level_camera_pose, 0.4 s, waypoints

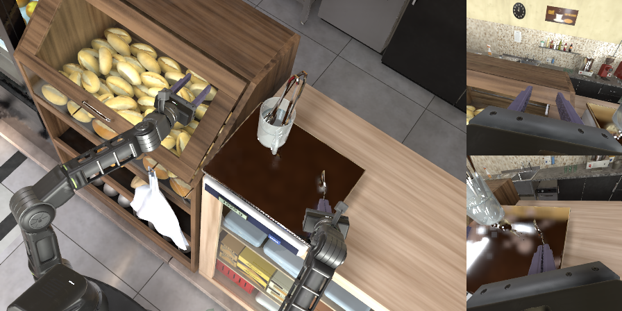R 345 1430 602, 14 67 73, 98 0 -20, 2. L -16 1375 952, 50 24 83, 85 6 -52, 58. Camera 1924, 6 88 46, 100 -7 0
R586857400514567573598500480002 L496844488550524583585506448058

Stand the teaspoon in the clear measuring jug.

R586856399514567573598500480003
